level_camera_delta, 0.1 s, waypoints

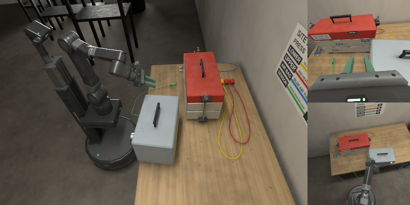R -72 703 796, 82 57 4, 3 3 -100, 31. Base. Camera 1800, -8 73 68, 99 10 0

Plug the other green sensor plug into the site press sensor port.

R535529579503490518500 B500500500
